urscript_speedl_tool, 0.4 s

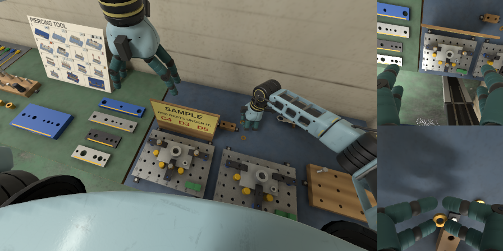R 271 625 362, 0 100 1, -5 1 -100, 5, tips 19 -10 109, 19 10 109, -19 13 111, -19 -13 111. L -95 257 260, 0 100 0, 99 0 -15, 112, tips 19 66 131, 19 -66 131, -19 -66 131, -19 66 131. Base. Camera 653, 0 87 49, 100 0 0

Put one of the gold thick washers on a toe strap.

speedl(in_tool([-0.039, 0.206, -0.052, 0.00, -0.01, 0.11]), a=5) # right
rq_move(244) # right
set_thumb([0.000, 0.000, 0.000]) # right
set_index([0.000, 0.000, 0.000]) # right
set_middle([0.000, -0.005, -0.004]) # right
set_ring([0.000, 0.003, -0.004]) # right
speedl(in_tool([-0.001, 0.001, 0.000, 0.00, 0.00, 0.00]), a=5) # left
rq_move(0) # left
set_thumb([0.000, 0.000, 0.000]) # left
set_index([0.000, 0.000, 0.000]) # left
set_middle([0.000, 0.000, 0.000]) # left
set_ring([0.000, 0.000, 0.000]) # left
set_base([0.000, 0.000, 0.000])
